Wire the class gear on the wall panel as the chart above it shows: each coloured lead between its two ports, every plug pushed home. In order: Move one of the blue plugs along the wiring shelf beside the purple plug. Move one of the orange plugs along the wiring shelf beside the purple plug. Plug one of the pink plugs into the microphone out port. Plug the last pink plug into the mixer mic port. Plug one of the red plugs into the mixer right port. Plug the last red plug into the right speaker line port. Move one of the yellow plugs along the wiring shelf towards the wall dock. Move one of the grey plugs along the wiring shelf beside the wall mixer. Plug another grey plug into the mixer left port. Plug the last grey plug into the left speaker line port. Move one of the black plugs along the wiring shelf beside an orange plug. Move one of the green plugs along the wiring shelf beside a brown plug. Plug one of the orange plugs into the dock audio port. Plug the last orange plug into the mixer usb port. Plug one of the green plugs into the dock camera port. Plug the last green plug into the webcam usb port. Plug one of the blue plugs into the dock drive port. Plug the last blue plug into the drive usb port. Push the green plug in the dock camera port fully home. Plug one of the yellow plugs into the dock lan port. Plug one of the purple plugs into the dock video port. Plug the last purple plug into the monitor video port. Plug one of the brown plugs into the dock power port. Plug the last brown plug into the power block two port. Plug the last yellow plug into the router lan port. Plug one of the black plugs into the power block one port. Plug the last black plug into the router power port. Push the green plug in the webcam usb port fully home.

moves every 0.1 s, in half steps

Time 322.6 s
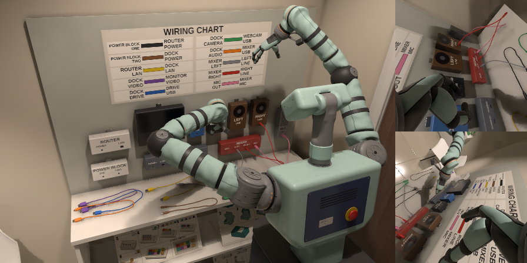C529 R574580553512585552402518492081t513490603i518589604m503590605e640586512 L518658533465591523449502414009t515475591i515446592m505463562e473623450

L400498464495472496500
L401498466497472495500
L402502468497472495500
L409522473496470498500
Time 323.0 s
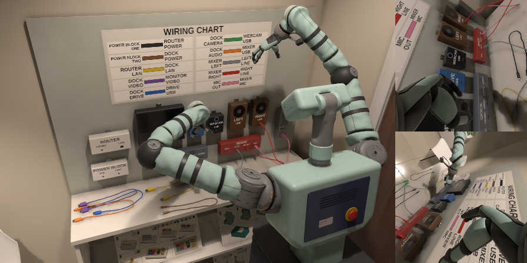C529 R574580553512585552402518492081t513490603i518589604m503590605e640586512 L496660526465593513469501405009t515475591i515446592m505463562e468623435

L419546481496468498500
L445572494498470497500e496518498
L473592506500472500500e496526519
L491600511501474502500
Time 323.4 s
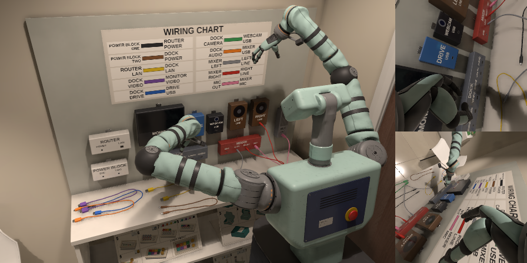C529 R574580553512585552402519492081t513490603i518589604m503590605e639586512 L484678525465594503491500400009t515475591i515446592m505463562e467627433

L499602513500476500500
L500604514500478500500
L500604517501480502500
L500604517501488502500
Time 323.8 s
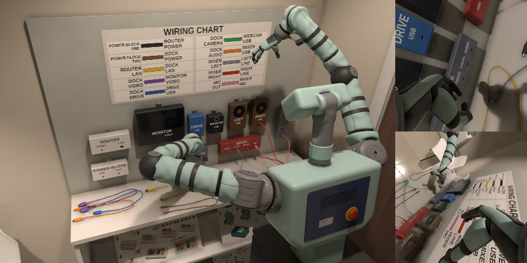C529 R574580553512585552402519492081t513490603i518589604m503590605e640586512 L483701528465594497507500400009t515475591i515446592m505463562e467638441

L500600517501494502500
L500590517e511550534
L500572514
L503540508
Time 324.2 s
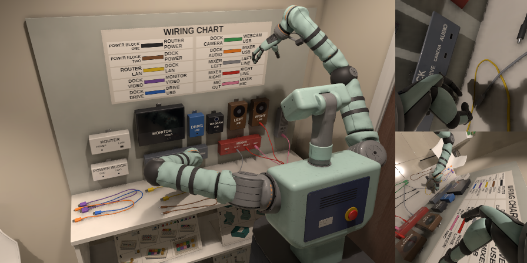C529 R574580553512585552402519492081t513490603i518589604m503590605e639586512 L482720532465593496509499400009t515475591i515446592m505463562e469649448

hold
hold
hold
hold
hold
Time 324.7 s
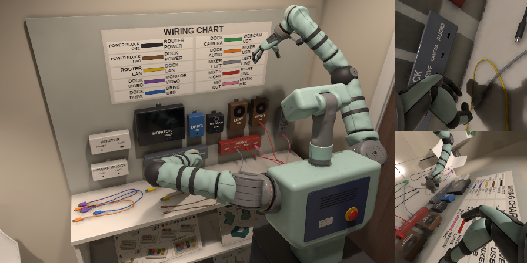C529 R574580553512585552402518492081t513490603i518589604m503590605e639586512 L482720532465593497509500400009t515475591i515446592m505463562e469650448

L503498501
L504496502
L503496501
hold
hold
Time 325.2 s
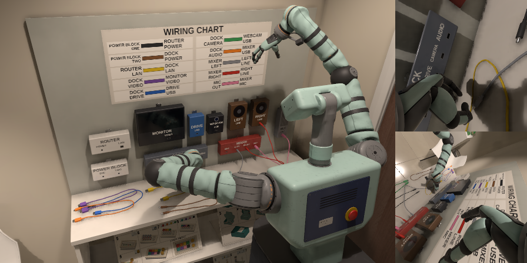C529 R574580553512585552402519492081t513490603i518589604m503590605e639586512 L483720532465593497509500400009t515475591i515446592m505463562e469650448

L502516499500504500500
L501534497500508500500
L501536497500508500500
L502528499
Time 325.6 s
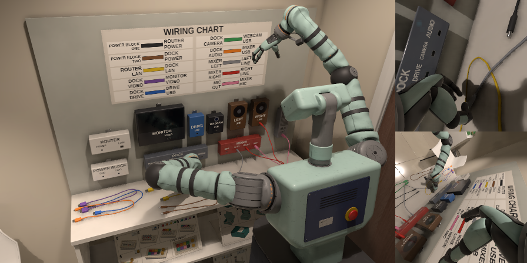C529 R574580553512585552402519492081t513490603i518589604m503590605e639586512 L483727532465594498504500400009t515475591i515446592m505463562e470654448

L501520497501502502500
L503514498
L503512498
L502508499
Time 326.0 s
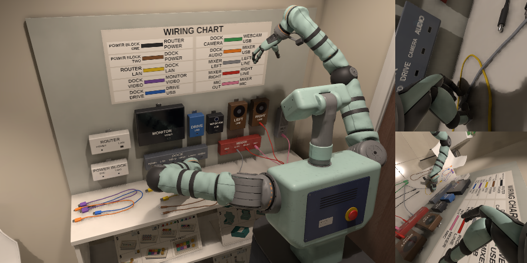C529 R574580553512585552402519492081t513490603i518589604m503590605e639586512 L483731532464593499503500400009t515475591i515446592m505463562e470657449

L502502499
L502500499
hold
hold
Lt500495500i500505500
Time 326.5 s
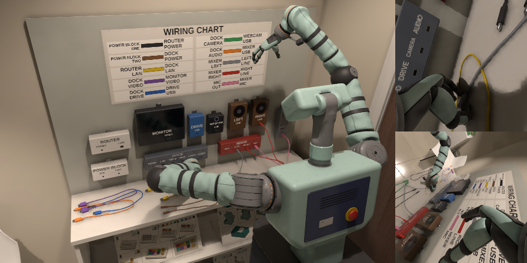C529 R574580553512585552402518492081t513490603i518589604m503590605e639586512 L482732532464593499503500400009t514476590i515446591m505463562e470657449

L502498499
hold
Li500504500
Li500504501
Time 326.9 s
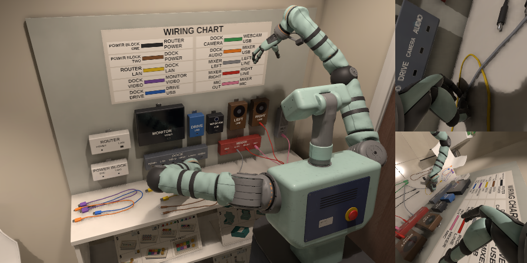C529 R574580553512585552402519492081t513490603i518589604m503590605e639586512 L482732532464593499503500400002t514471590i515450591m505463562e470657449

Lt500501500i500504501
Lt500501499i500501499
Lt501498498i501502498m500500497
L501496497t501495497i501503497
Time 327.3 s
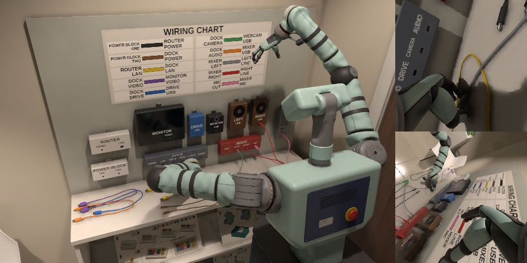C529 R574580553512585552402519492081t513490603i518589604m503590605e639586512 L482732532464593499503500400001t514472590i516453591m505463561e470657449

L502486499t502490495i502508496
L502474499t502486493i502512493m500500497
L502462499t501491496i501508496
L503450498498502501500t501493497i500507496m500500497
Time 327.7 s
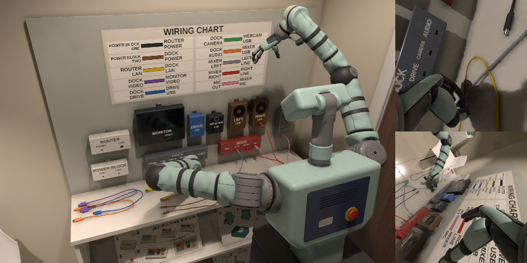C529 R574580553512585552402519492081t513490603i518589604m503590605e639586512 L482726532464593499503500400000t515470589i516453591m505463557e470654448

L507432493499506503500
L509414489501510504500m500500498e491448484
L511404488499512506500t501492497i501508496m500500498e493442483
L513398487498512508500t501490496i502510495m500500498e495444482
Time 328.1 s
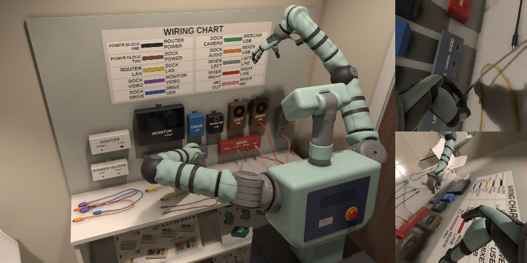C529 R574580553512585552402519492081t513490603i518589604m503590605e640586512 L484710531461592502497500400000t515470589i516453591m505463555e468644444

L515396487500514507500t501489494i502511493m500500498e498448482
L519396489500516507500t502487493i503513492m500499498e499450481
L525396495500518507500t502485492i503514490
L532398497500522507500t503484490i503516488
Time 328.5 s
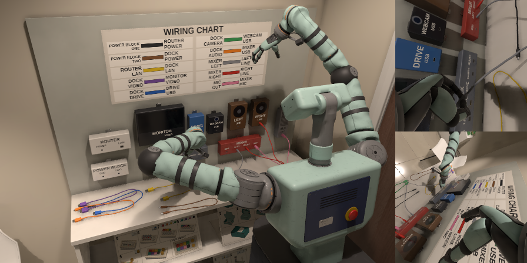C529 R574580553512585552402519492081t513490603i518589604m503590605e640586512 L488685529456589508482500402000t515469590i516453591m505462553e467632439

L538400503500524507500
L542402508502526506500
L544404508502528506500t502486492i503514490
L546406510502528506500t502488493i503513491
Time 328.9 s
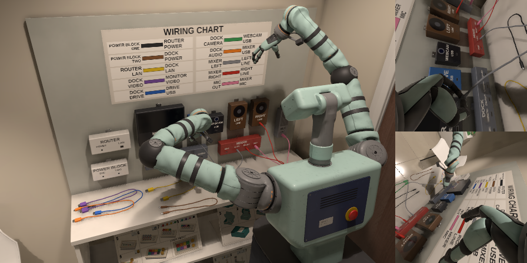C529 R574580553512585552402519492081t513490603i518589604m503590605e640586512 L497664531454587519462500407000t515469589i516454591m505462553e469625439

L550408512501528504500t501490495i502511493
L556414515501530504500t500494497i501507495
L570432520501532502500i501507496
L579450526499534498500e523482547
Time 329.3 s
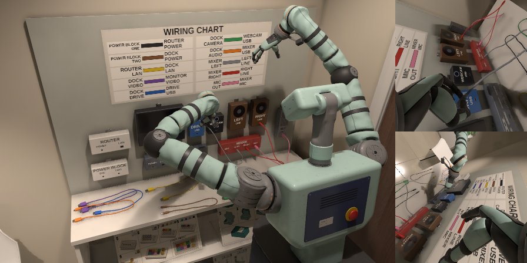C529 R574580553512585552402519492081t513490603i518589604m503590605e640586512 L511648535458586529442499419000t515470590i516453591m505462553e472619444

L585466532498536497500
L590478533497536495500t501493497i502508495
L591486534497534495500
L593492536497534495500t501491496i502510494
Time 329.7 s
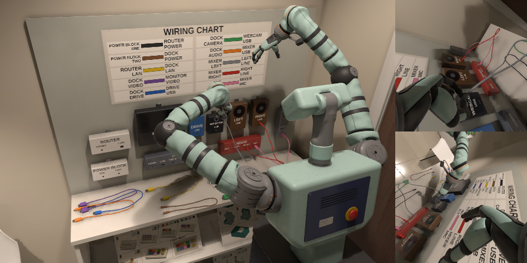C529 R574580553512585552402519492081t513490603i518589604m503590605e640586512 L528644542468588536424499435000t515470590i517453591m505462553e478618457

L593506536493532493500t502489494i501512492
L590520535490530492500t502487493i501513491
L588530536490528492500t503485492i503514489
L581538537490526492500t503484491i503516488
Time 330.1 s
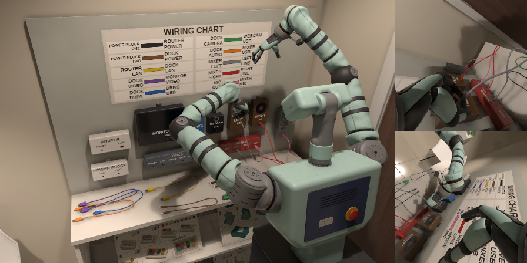C529 R574580553512585552402519492081t513490603i518589604m503590605e640586512 L551649552483592534410499457000t515469589i516454591m505462553e489622473

L564550536487520492500
L544558533487514492500
L521554527489506495500
L504546519493500497500
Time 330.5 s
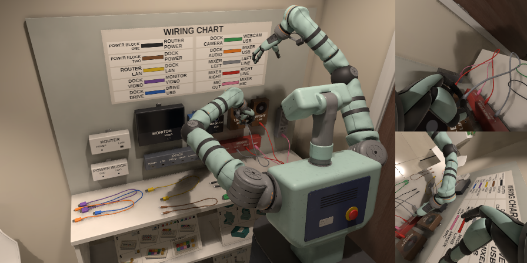C529 R574580554512585552402518492081t513490603i518589604m503590605e640586512 L559662559489596526406499465000t515469589i516454591m505462553e499630483

L497536514495498496500
L498526508496500498500t502486493i503514490
L499514503497500499500t501490496i502511493
L500502500t501494498i502507495m500500499
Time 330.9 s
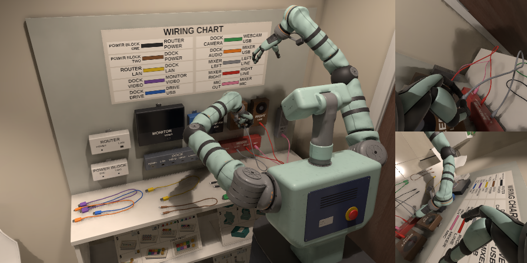C529 R574580553512585552402518492081t513490603i518589604m503590605e640586512 L559667561491597523406500465000t515469590i516454591m505462553e500634485

hold
hold
hold
L501496497
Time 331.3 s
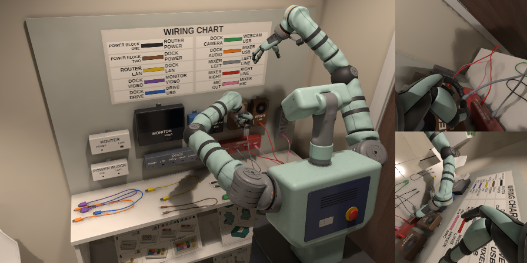C529 R574580553512585552402518492081t513490603i518589604m503590605e640586512 L559667561491597523406500465000t515470590i519454591m505462552e500634485

L499496496
hold
L499496496
hold
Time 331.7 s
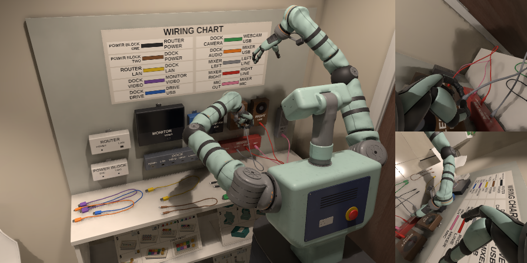C529 R574580553512585552402518492081t513490603i518589604m503590605e640586512 L558667560491597523407500464000t515470590i519454591m505462552e500634484

hold
hold
hold
L497510507501484497500e501498502
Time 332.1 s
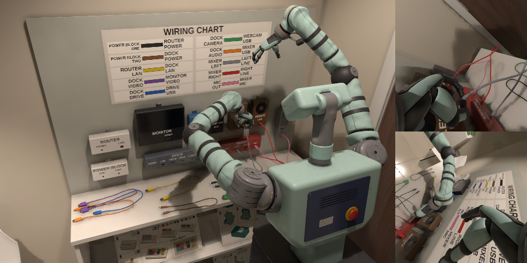C529 R574580553512585552402518492081t513490603i518589604m503590605e640586512 L558667561491597523407500463000t515470590i519454591m505462552e500634484

L494524516501470497500t503493497i498508495m500500501
L492524517501470497500i498509494
L493518515499476496500t503490495i499510493
L495512511501484497500t502491496i500509494
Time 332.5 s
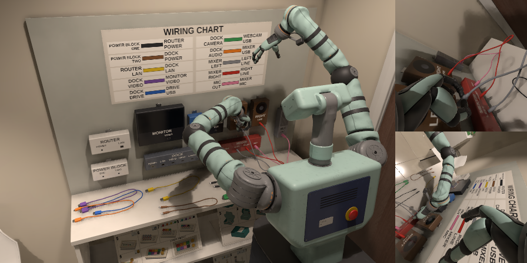C529 R574580553512585552402518492081t513490603i518589604m503590605e640586512 L557673565489597520417502445000t516470590i519454591m505462553e500634484

L495506511t501493497i498508495
L496502508500498500500
L498498504t502493497
L498496501i502506496
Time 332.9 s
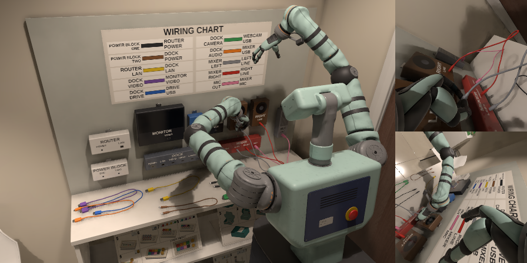C529 R574580553512585552402518492081t513490603i518589604m503590605e640586512 L556673567489597520418502443000t517470590i516454591m505462553e501635485

hold
hold
Lt500493497i500507495
hold
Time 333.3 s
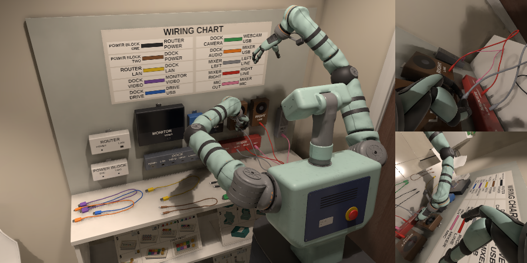C529 R574580553512585552402518492081t513490603i518589604m503590605e640586512 L556673567489597520418502443000t517470590i515454591m505462553e501635485

hold
L502498499
hold
L504498499
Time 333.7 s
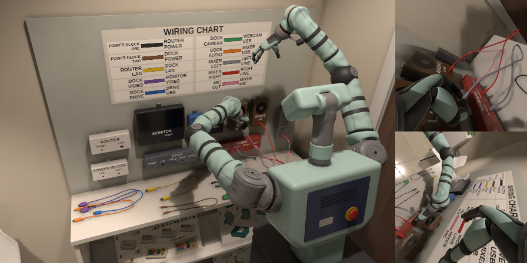C529 R574580553512585552402518492081t513490603i518589604m503590605e640586512 L556674567489597520418502443000t517470590i516454591m505462553e501635485

L507498503
L509498506
L509498506
L505498504
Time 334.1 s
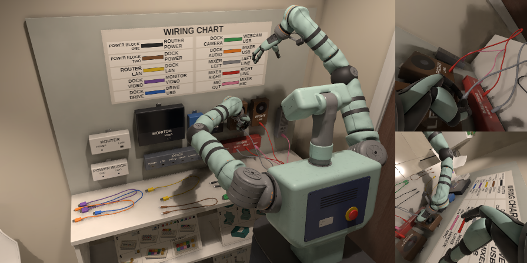C529 R574580553512585552402518492081t513490603i518589604m503590605e640586512 L558674569489597520418502443000t517470590i516454591m505462553e503635486

hold
hold
hold
hold
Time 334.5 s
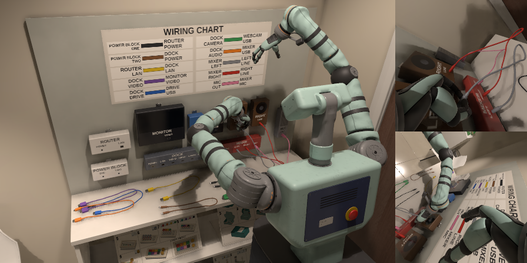C529 R574580553512585552402518492081t513490603i518589604m503590605e640586512 L558674569489597520418502443000t517470590i516454591m505462553e504636487

L502496499
L503496501
L501496502
L499496503
